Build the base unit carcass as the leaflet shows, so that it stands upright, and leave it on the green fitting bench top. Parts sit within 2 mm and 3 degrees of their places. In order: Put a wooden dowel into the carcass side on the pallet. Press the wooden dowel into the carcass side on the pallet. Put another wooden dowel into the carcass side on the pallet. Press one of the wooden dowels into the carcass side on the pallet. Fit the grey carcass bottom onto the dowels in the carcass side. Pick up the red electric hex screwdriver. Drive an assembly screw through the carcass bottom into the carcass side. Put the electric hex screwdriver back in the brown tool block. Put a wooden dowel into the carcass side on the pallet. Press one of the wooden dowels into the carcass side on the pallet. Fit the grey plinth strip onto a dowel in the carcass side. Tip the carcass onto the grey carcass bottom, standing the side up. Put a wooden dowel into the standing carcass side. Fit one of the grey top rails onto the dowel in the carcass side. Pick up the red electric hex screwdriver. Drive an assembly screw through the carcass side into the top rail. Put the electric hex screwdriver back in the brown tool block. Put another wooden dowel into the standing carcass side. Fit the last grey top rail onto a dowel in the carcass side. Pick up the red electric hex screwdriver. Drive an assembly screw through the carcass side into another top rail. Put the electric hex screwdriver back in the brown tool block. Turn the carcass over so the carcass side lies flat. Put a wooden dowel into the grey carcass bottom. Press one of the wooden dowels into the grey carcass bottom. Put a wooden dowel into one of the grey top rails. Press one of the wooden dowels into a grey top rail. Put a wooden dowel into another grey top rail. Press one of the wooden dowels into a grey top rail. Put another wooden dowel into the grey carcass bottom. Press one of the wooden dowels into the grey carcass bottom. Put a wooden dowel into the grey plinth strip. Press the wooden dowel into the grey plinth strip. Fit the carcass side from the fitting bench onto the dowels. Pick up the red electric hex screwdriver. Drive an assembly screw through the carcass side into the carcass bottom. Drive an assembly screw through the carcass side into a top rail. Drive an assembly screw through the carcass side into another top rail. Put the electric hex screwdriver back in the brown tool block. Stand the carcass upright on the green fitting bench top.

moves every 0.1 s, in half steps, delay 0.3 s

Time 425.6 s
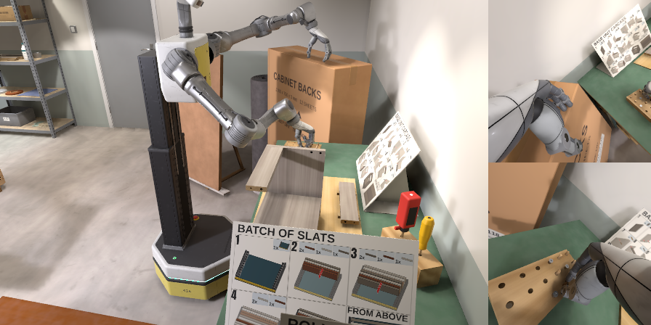C527 R568672640500600500599500510000t517539634i517563636m507547581r489544571e491619564 L592579713483598503408483535067t512491634i524407636m506407635r489406631e523547789

Rt500505498i501492497m500500497r500500498
Rt501507498i502492497m500500496r500500497
Rt501509497i501491497r500500497
Rt501509498m500500497r500500497
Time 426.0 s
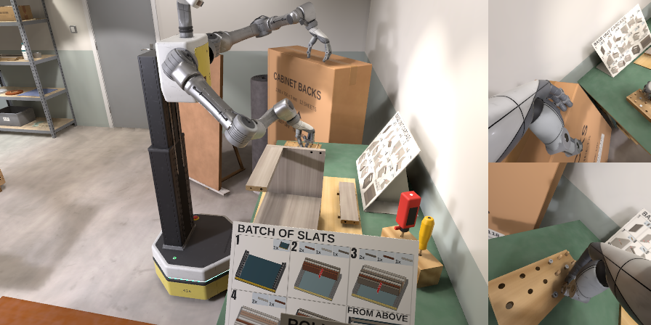C527 R568672640500600500599500510000t517539635i517560636m507547580r489544571e491619564 L592579713483598503408483535067t512491634i524407636m506407635r489406631e523547789

Rt501508498m500500497r500500497
Rt501508498m500500497r500500497
Rt501508498m500500497r500501497
hold
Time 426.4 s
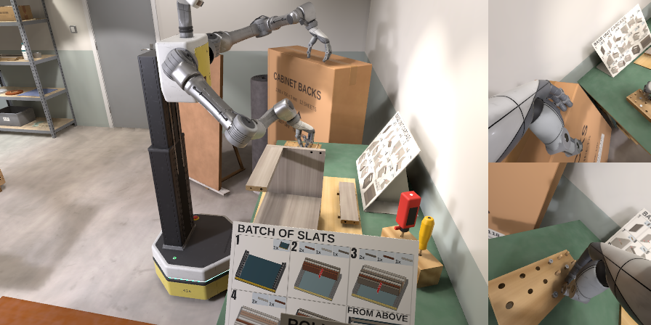C527 R568672640500600500599500510000t517540634i517560636m507547576r489544567e491619564 L592579713483598503408483535067t512491634i524407636m506407635r489406631e523547789

Rm500500497r500501498
R496494499
R496480499m500501497r500501498
R499464497
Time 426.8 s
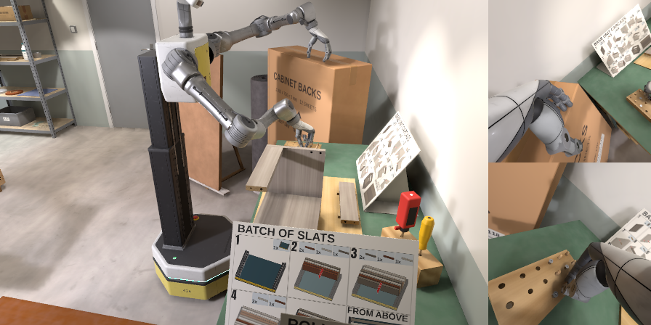C527 R568672640500600500599500510000t517540635i517560636m507547573r489545564e491619564 L592579713483598503408483535067t512491634i524407636m506407635r489406631e523547789

R499454497
R494446487506504502500e507472481
R489440468515512506500e493470463
R487436450522518509500
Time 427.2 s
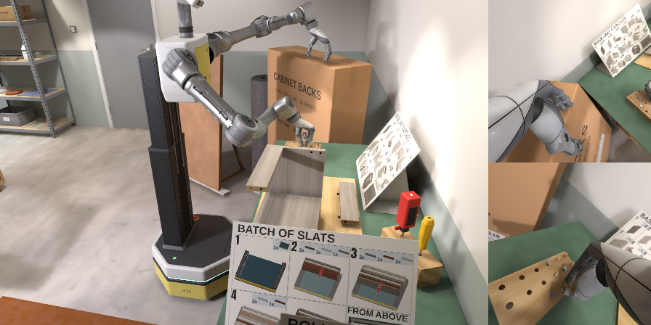C527 R568667640500600500600500510000t517540635i517560636m507548569r489546562e492617563 L592579713483598503408483535067t512491634i524407636m506407635r489406631e523547789

R486438443526520510500
R485448449524518511500
R488462463518514509500
R493478478509508504500
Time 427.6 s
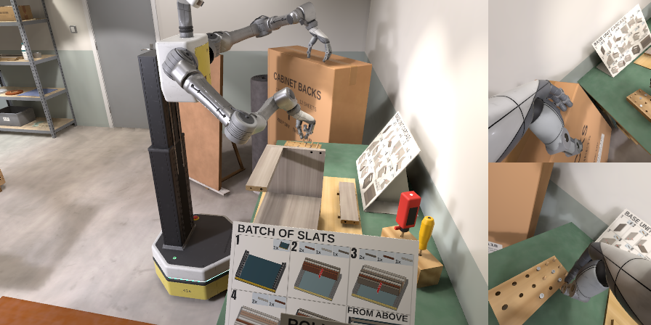C527 R566654633496599513600504500000t517540635i517560636m507548569r489546562e488611553 L592579713483598503408483536067t512491634i524407636m506407635r489406631e523547789

R497490490504504501500
hold
hold
hold
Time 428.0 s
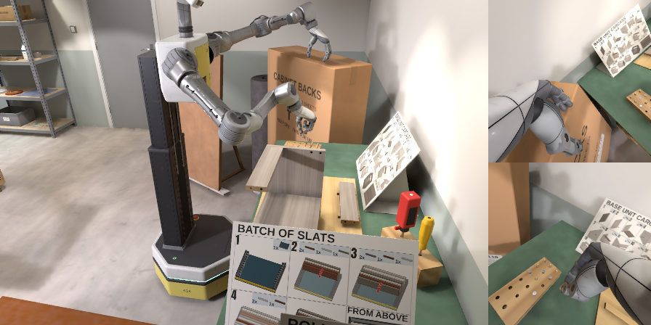C527 R564647626493597525599509492000t517540635i517560636m507548569r489546562e485609548 L592579713483598503408483535067t512491634i524407636m506407635r489406631e523547789

hold
hold
R496500500
hold
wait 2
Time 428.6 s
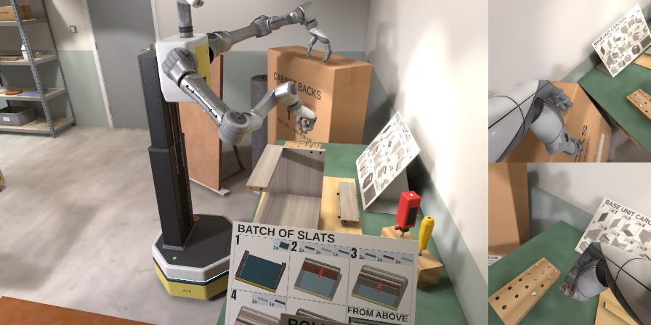C527 R565647626493597525599510492000t517540635i517560636m507548569r489546562e485609548 L592579713483598503408483535067t512491634i524407636m506407635r489406631e523547789

Re511478494
R498498499e521442480
Re526422478
Re527414480
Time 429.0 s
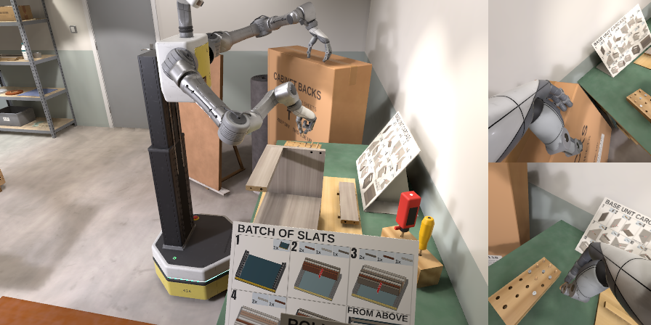C527 R564647626493597525599510492000t517540635i517560636m507548569r489546562e485607547 L592579713483598503408483535067t512491634i524407636m506407635r489406631e523547789

Re527416487
R498496499e526418493
Re525418497
Rt501509497i501493498e521434502
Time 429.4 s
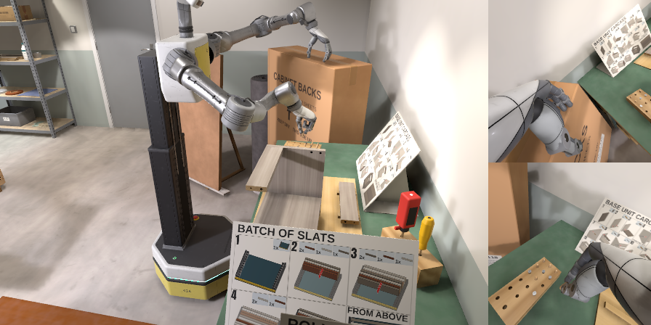C527 R564647627493597525599510492000t517540635i517560636m507548569r489546562e490590543 L592579713483598503408483535067t512491634i524407636m506407635r489406631e523547789

hold
hold
hold
Ri501491497
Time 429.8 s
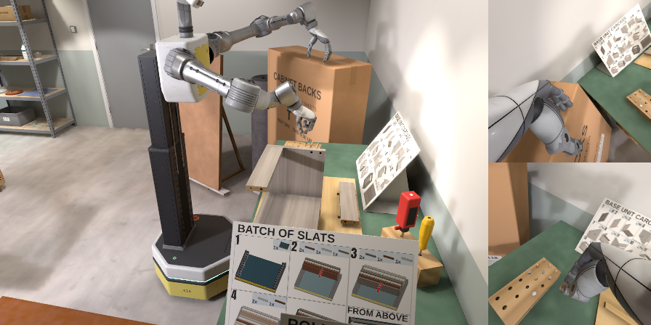C527 R564647627493597525599509492000t517541634i517560636m507548569r489546562e494577542 L592579713483598503408483535067t512491634i524407636m506407635r489406631e523547789

B500496501
B499488504
B497477508
B496467510
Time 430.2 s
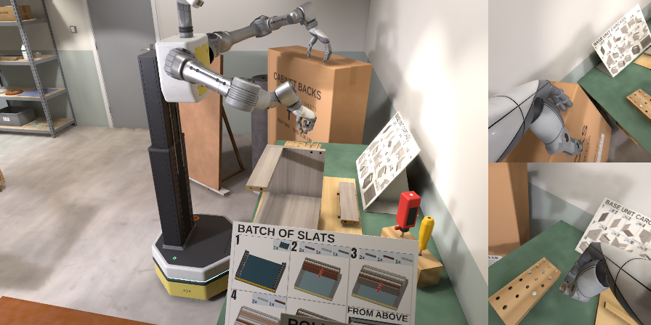C527 R564647626493597525599510492000t517541634i517560636m507548569r489546562e494577542 L592579713483598503408483535067t512491634i524407636m506407635r489406631e523547789

R494498489 B496457513
B495449516
B495443518
B495439519
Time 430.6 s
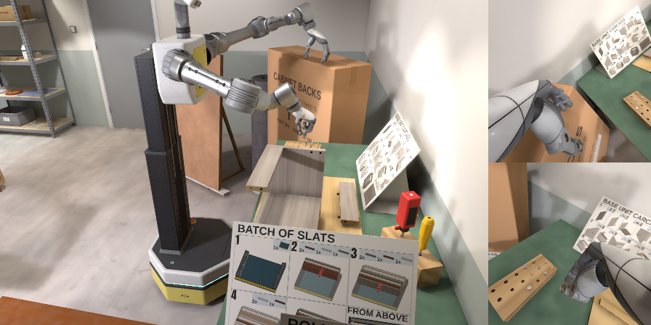C527 R562647617492597524599510495000t517541634i517560636m507548569r489546562e494577530 L586579705483598502407483533067t512491634i524407636m506407635r489406631e515547778

B494436520
B494435520
B494436520
B494439519
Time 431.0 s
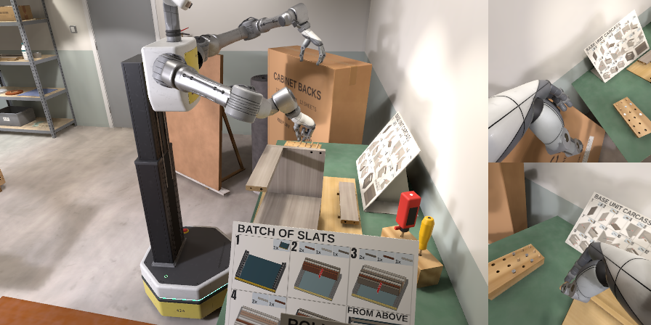C527 R558647600490597524600510501000t517541634i517560636m507548569r489546562e495577510 L577579689483598501405483527067t512491634i524407636m506407635r489406631e502547758

B495444517
B496451515
B496460513
B497468510
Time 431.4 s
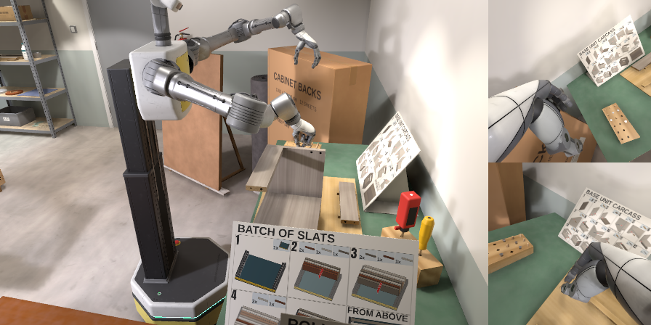C527 R554647581489597524599510507000t517541634i517560636m507548569r489546562e497577488 L568579671483599501404483521067t512491634i524407636m506407635r489406631e489547737

B498479507
B499490503
hold
hold
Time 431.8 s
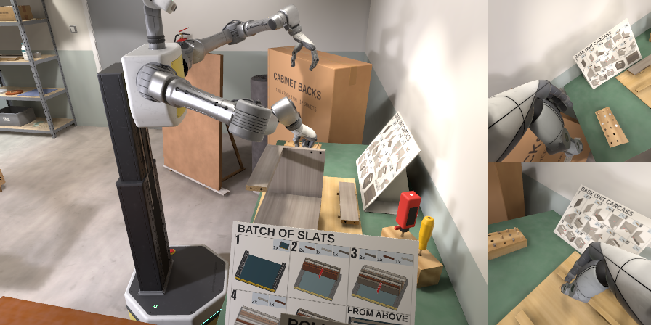C527 R553647572488596523599510510000t517541634i517560636m507548569r489546562e499577477 L565579662483598500403483518067t512491634i524407636m506407635r489406631e483547725

hold
hold
hold
hold
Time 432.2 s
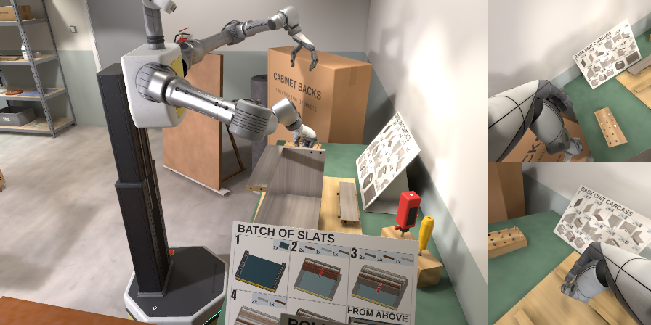C527 R553647572488597523599510510000t517541634i517560636m507548569r489546562e499577476 L565579663483598500403483518067t512491634i524407636m506407635r489406631e483547724

hold
hold
R497472486507506505500
R496442471514512508500
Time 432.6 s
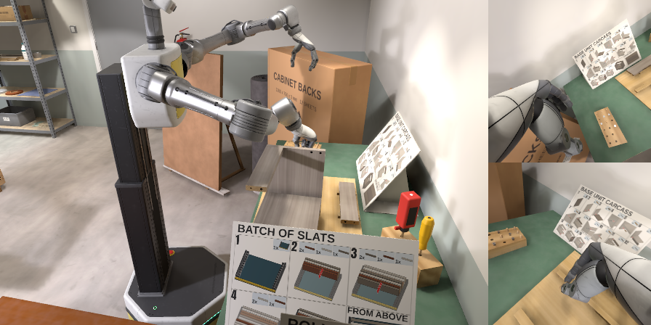C527 R553647572488597523599510510000t517541634i517560636m507548569r489546562e499577476 L565579662483598500403483518067t512491634i524407636m506407635r489406631e483547724

R494418459519516512500
R495404453522518515500e466434455
R494398450522520515500e462428455
R493398452522520515500e455434455
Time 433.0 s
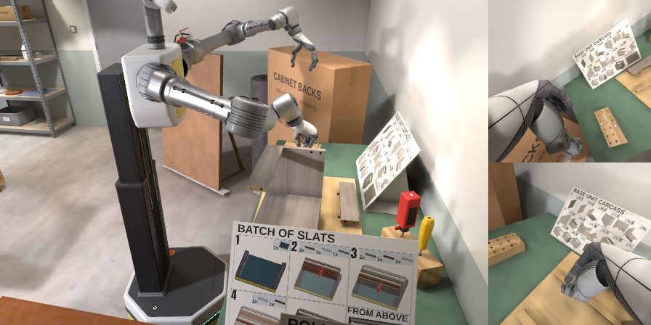C527 R553636567485593533599515503000t517541634i517560636m507548569r489546562e495570470 L565579662483598500403483518067t512491634i524407636m506407635r489406631e483547724

R495400451524520516500e453440460
R494402448526522516500e451442466
R493406440527524519500
R491416428529524520500
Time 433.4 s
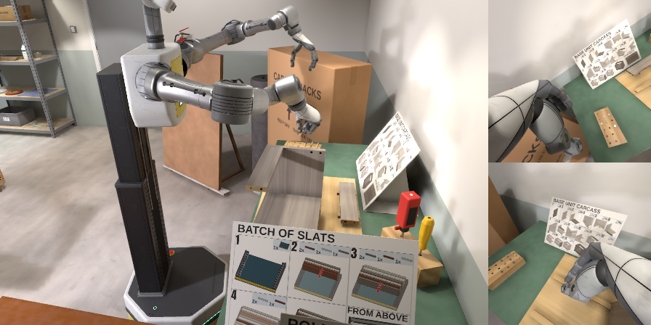C527 R552614557482584551596526491000t517541634i517560636m507548569r489546562e484556459 L564579662483598500403483518067t512491634i524407636m506407635r489406631e483547724

R489438417531526520500
R488460410533528521500
R487482405533530521500
R488502403533530521500
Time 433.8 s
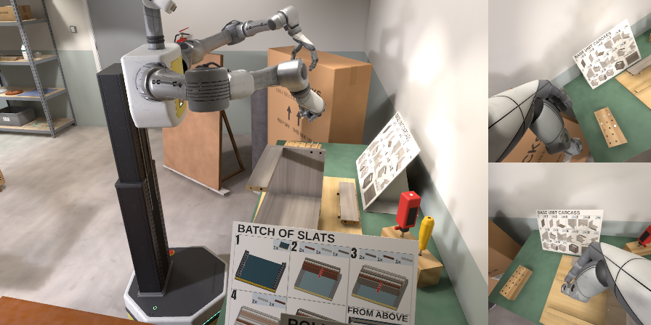C527 R551596543483568571588543481000t517541634i517560636m507548569r489546562e469546450 L565579662483598500403483518067t512491634i524407636m506407635r489406631e483547724

R487518405534528522500
R486528413533528521500
R488540420533528521500
R488550427533528521500
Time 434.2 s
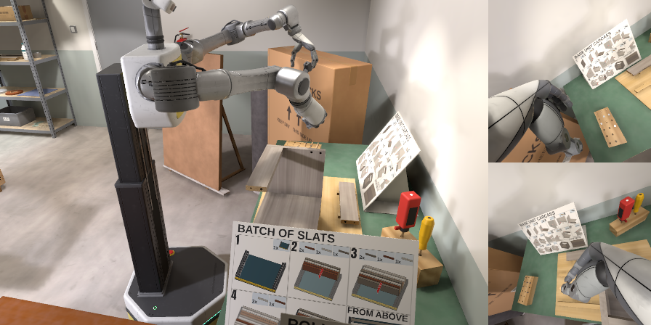C527 R549595522492545589575562476000t517541634i517560636m507548569r489546562e453545443 L565579662483598500403483518067t512491634i524407636m506407635r489406631e483547724

R487560433533528521500
R488568437531528520500e491520495
R487570439531528520500
R488566448529526520500
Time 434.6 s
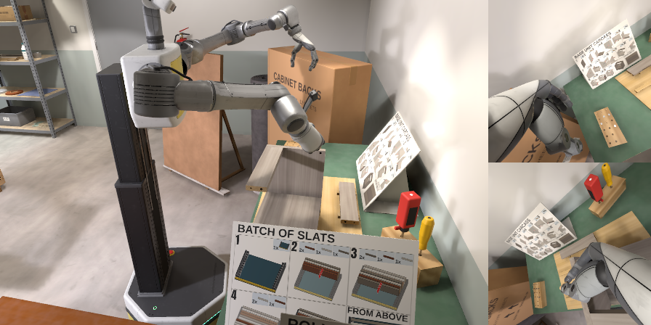C527 R547605506507520598558579479000t517541634i517560636m507548569r489546562e445547441 L565579662483598500403483518067t512491634i524407636m506407635r489406631e483547724

R495548481520520514500
R504528512512512509500e509530499
R506512528504506506500
R506502530501502503500
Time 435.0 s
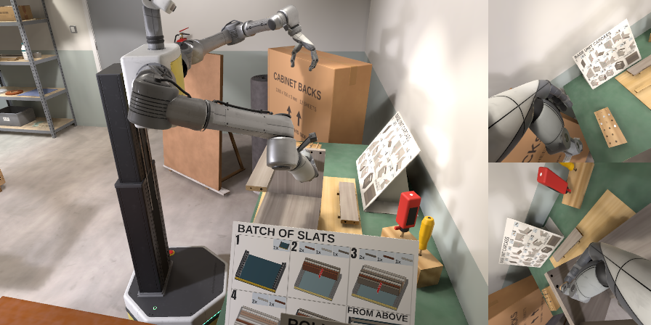C527 R547618496525502597543589487000t517541634i517560636m507548569r489546562e444553440 L565579662483598500403483518067t512491634i524407636m506407635r489406631e483547724

R501496520
hold
R497496501501500498500
hold
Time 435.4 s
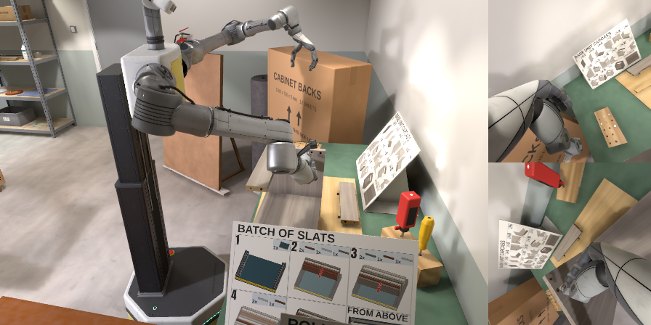C527 R548620501527501596540591488000t517541634i517560636m507548569r489546562e446555440 L565579662483598500403483518067t512491634i524407636m506407635r489406631e483547724

hold
hold
hold
hold
R497498503
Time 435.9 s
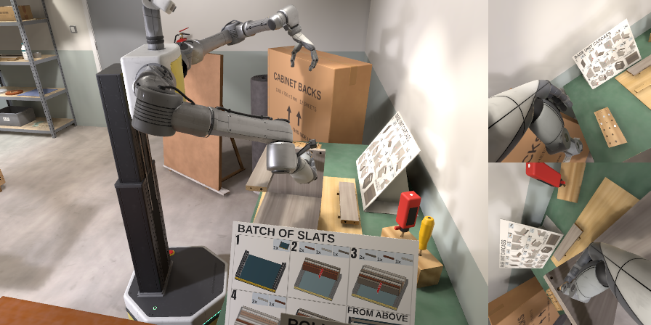C527 R548620501527500596541591488000t517541634i517560636m507548569r489546562e446555440 L565579662483598500403483518067t512491634i524407636m506407635r489406631e483547724

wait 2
R499496504497502501500
hold
R498494506496504500500
R498496506496504500500
